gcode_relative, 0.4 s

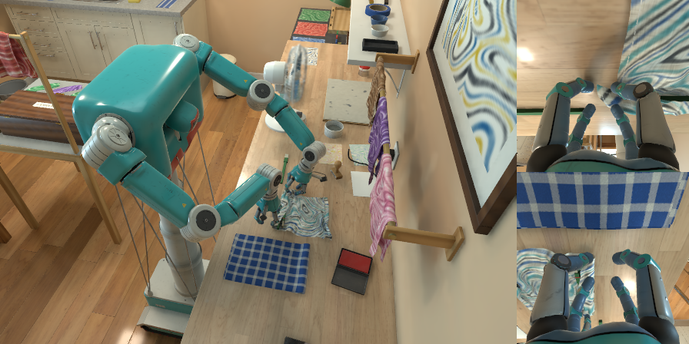R 423 -69 972, 0 1 -100, -71 70 0, 39, tips 0 -27 124, 26 0 123, 0 26 123, -27 0 123. L 484 141 929, -31 -1 -95, 68 -70 -21, 35, tips 0 24 123, 25 0 123, 0 -24 123, -26 0 123. Base. Camera 582 -909 2011, -16 71 -69, 98 22 -1

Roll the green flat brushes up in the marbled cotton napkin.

T1 G91 G1 X0.0 Y0.0 Z0.0 A0.0 B0.0 C0.0 S38.9
T2 G91 G1 X-0.8 Y0.0 Z-0.4 A0.0 B0.0 C0.0 S30.4
T2 M100 (thumb) 0.0 -0.4 0.3
T2 M100 (index) -0.8 0.0 0.1
T2 M100 (middle) 0.0 0.9 -0.1
T2 M100 (ring) 0.7 0.0 -0.3
